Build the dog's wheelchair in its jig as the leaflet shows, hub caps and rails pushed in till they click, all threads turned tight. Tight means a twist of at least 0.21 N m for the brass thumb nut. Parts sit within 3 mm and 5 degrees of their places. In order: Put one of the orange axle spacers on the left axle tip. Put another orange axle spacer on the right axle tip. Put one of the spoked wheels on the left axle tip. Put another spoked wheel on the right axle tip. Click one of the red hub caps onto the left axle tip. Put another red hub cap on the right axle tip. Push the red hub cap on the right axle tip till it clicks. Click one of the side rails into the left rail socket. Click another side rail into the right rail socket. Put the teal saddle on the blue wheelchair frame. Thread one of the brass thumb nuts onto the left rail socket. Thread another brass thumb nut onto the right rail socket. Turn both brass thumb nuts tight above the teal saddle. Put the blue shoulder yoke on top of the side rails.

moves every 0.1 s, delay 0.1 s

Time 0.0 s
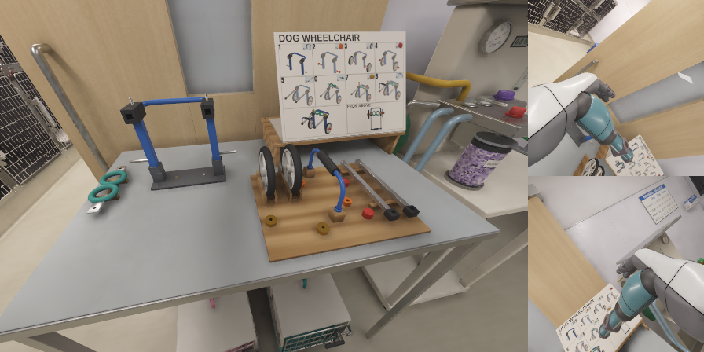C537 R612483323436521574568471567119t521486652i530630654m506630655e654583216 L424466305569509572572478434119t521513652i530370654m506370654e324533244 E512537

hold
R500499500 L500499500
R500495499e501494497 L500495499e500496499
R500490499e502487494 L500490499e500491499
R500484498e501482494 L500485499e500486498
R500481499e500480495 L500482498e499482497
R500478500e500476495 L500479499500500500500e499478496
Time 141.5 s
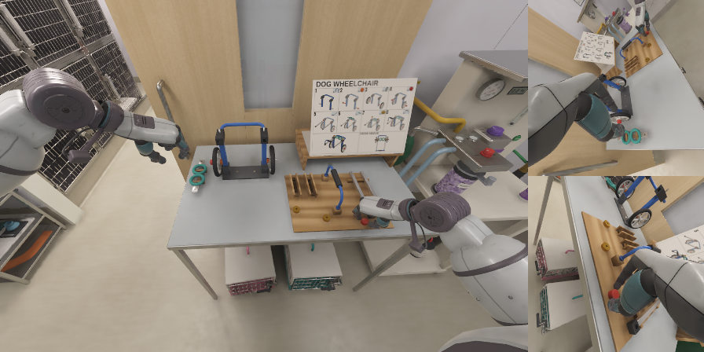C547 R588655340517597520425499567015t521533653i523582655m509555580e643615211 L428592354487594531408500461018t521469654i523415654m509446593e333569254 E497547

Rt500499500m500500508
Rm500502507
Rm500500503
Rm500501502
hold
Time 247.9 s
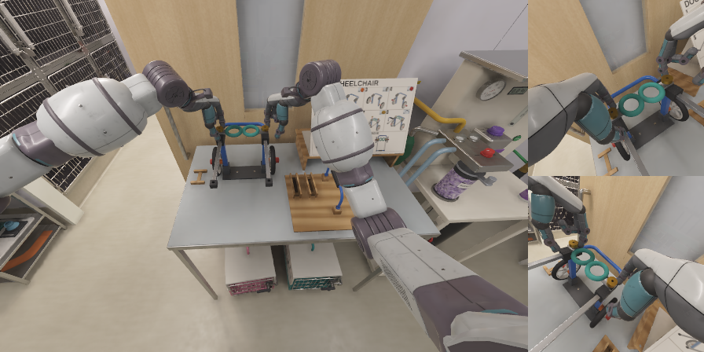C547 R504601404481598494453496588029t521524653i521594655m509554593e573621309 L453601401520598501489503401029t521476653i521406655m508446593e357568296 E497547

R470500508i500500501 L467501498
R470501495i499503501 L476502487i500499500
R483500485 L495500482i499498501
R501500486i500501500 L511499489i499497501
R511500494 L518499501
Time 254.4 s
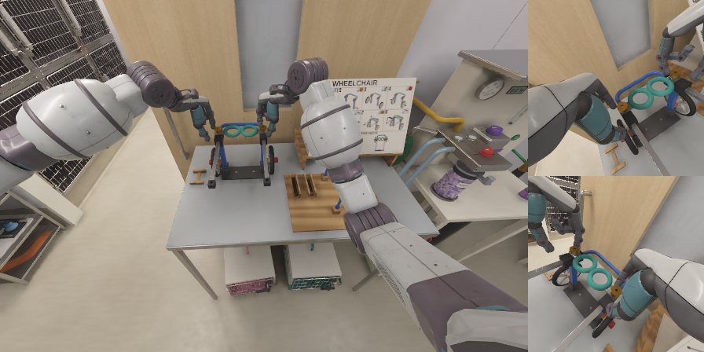C547 R496600405481598494453496588027t521524653i522588654m509554593e568620311 L444602399520598501489503401030t521475653i521405655m508446593e352568290 E497547

R516501500i500501500 L518500506i500504500
R519501502i500498500 L520501504
R520500498i500496500 L520501501i500504500
R519500495i500494500 L517500500i501506499
R514499503i501492500 L506499505i501508499
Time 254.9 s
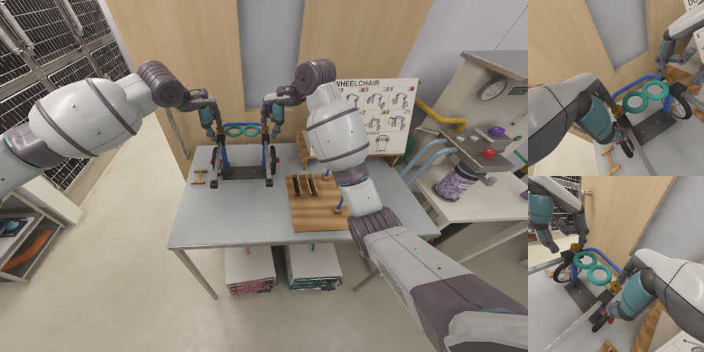C547 R503600403481598494453496588031t521524653i521597655m509554593e573621309 L453601400520598501489503401031t521476653i521404655m508446593e357568295 E497547

R505499512i501491499 L492498511i501508499
R486499514 L476499508
R470501509i500501500 L468502499
R470501495 L478502487
R483500485 L495500481i499498500e489497487
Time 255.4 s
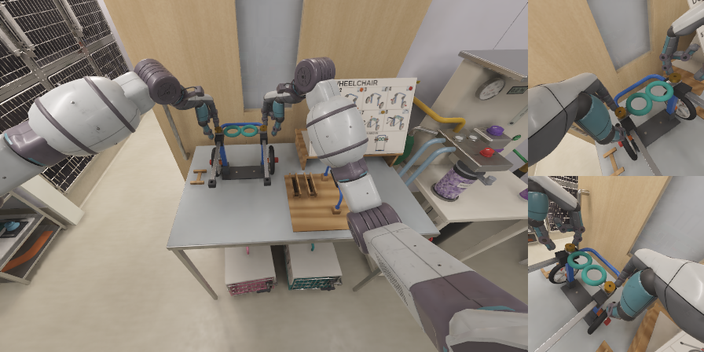C547 R499600407481598494453497588027t521524653i522588654m509554593e568619312 L446601402520598501489503401026t521476653i522412654m508446593e354568293 E497547

R500500486 L511499488i499497501e499498498
R511500494i500501500 L517499501e507500508
R514501500i500497500 L518501506i500498500e510502512
R515502501 L519504504
R517502499 L521506502i499495500
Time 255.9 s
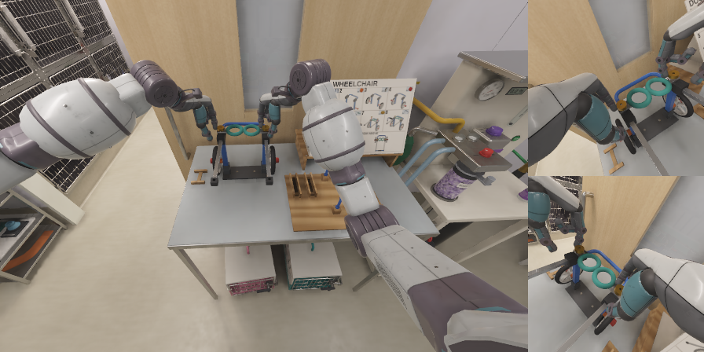C547 R498600404481598494453496588029t521524653i521594655m509554593e569621311 L447600400520598502490504401026t521476653i522413654m508446593e354567293 E497547

R520502498i500494499 L523506502i499493501
R519501506 L518506508i499491502
R513501515i501487499 L510505514i498489502
R495501516i501485498 L496505509i498487502
R478500510i501488498 L482505501
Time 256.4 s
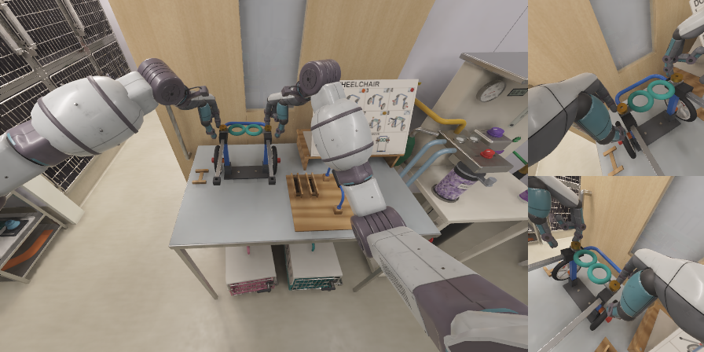C547 R504600407481598494453496588028t521524653i522591655m509554593e572619312 L450601404520598502490504401028t521475653i522408655m508446593e357569296 E497547

R473497495i500501500 L477499497i500501500
R479497483i499504501 Li500505500
R495500485i499505501 L496501496
R510501495 Li500503500
R516502501
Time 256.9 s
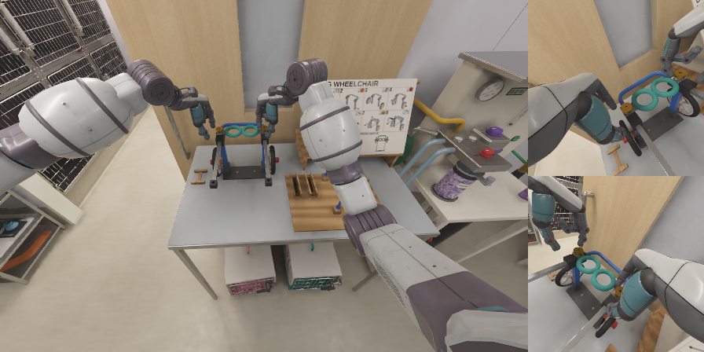C547 R497600404482598495453496588028t521525653i522591655m509554593e569620312 L444601402520598501489504401029t521476653i521407655m508446593e354568292 E497547

R518502502i500498500
R519501498
R518500495i500492500
R513500503i501490499
R505500513i501489499 L501499499
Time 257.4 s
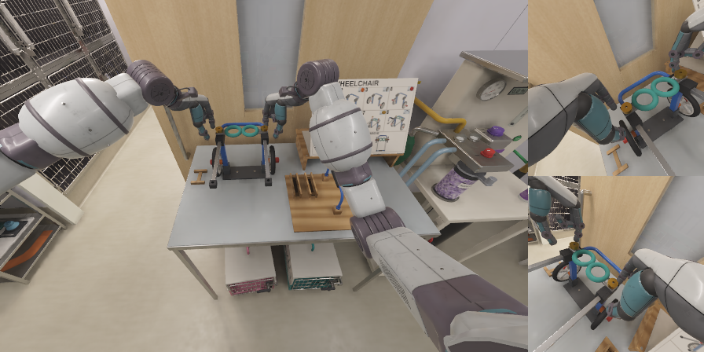C547 R504600403481598494453496588031t521524653i521598655m509554593e573621309 L444601402520598501489503401028t521476653i522408655m508446593e354568291 E497547

R488500515i501493499
R472501509i500501500
R472501495
R484500485i499503500
R499500487
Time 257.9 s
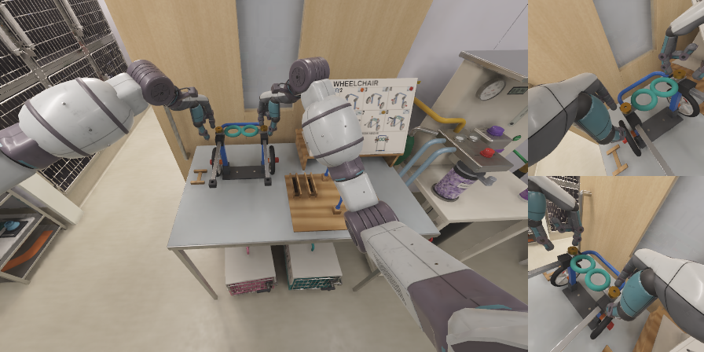C547 R496600406481598494453497588027t521524653i522589654m509554593e568619312 L444602402520598501489503401028t521476653i522408655m508446593e354568291 E497547

R510500494i500501500e502504495
R514501499
R516501501
R518501498i500494500
R519501496i500492500
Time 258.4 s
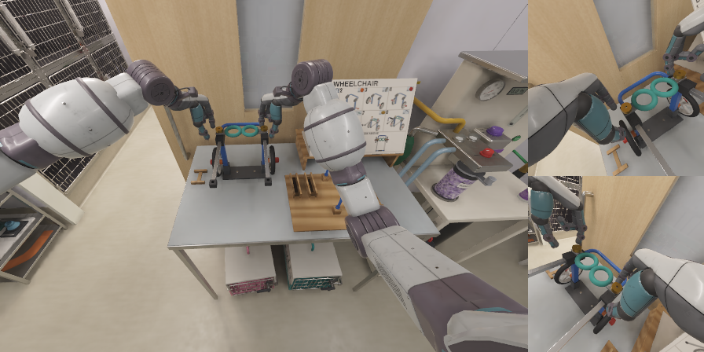C547 R500600404481598494453496588031t521525653i522597655m509554593e570621310 L444601402520598501489503401028t521476653i522408655m508446593e354568292 E497547

R515500503i500489500
R505500512i501489499
R487499514
R471501508i500501500
R472500496i499504500
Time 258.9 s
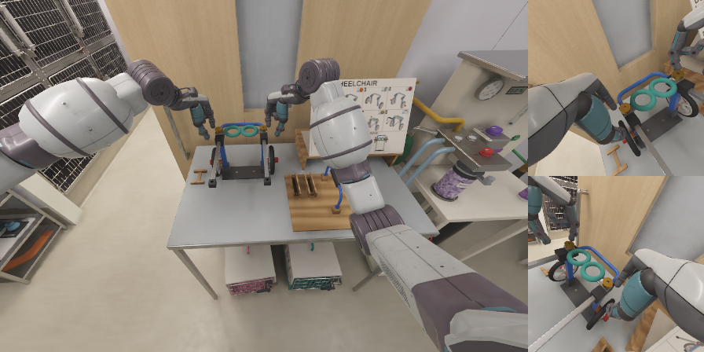C547 R503600408481598494453496588026t521524653i522587654m509554593e570619312 L443601402520598501489504401028t521476653i522408655m508446593e353568292 E497547

R484500486
R499500487i500502500
R510500494
R514501499
R516501501i500496500
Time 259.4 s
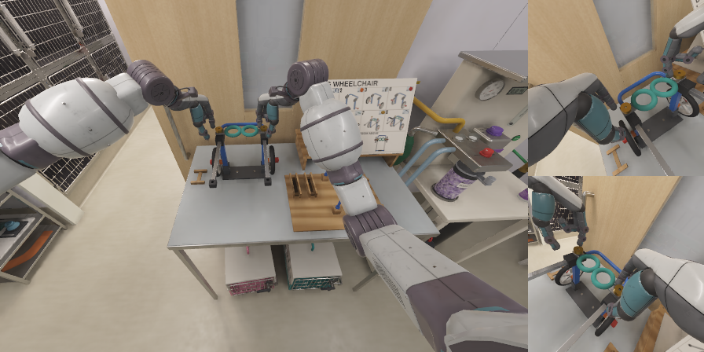C547 R497600404481598494453496588029t521525653i522594655m509554593e568621311 L443601402520598501489503401028t521476653i522408655m508446593e353568292 E497547

R518501498i500493499
R519501496i500491499
R515500503i500490499
R505499512i501490499
R487499514
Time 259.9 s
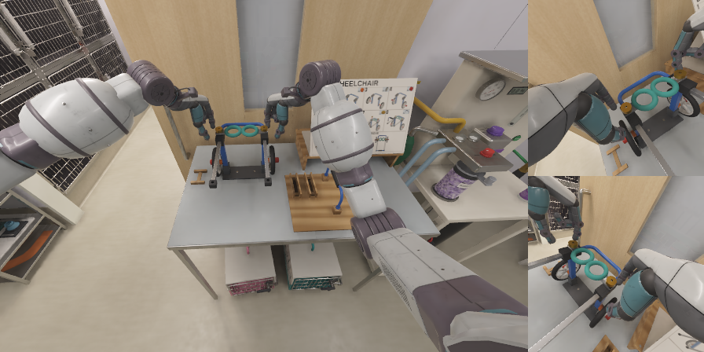C547 R504601404481598494453496588028t521524653i522592654m509554593e573621310 L443601402520598501489503401028t521476653i522408655m508446593e353568292 E497547

R472501510i500501500
R476500504i499503501
R491499501i499504501
hold
R502500499
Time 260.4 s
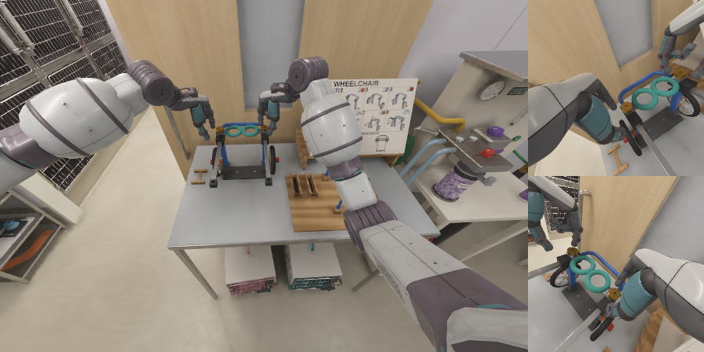C547 R497600408482598494453497588028t521524653i522591655m509554593e568618313 L444602402520598501489503401028t521476653i522408655m508446593e354568291 E497547

hold
hold
R499501501 L499501501
R500501501
L501500500
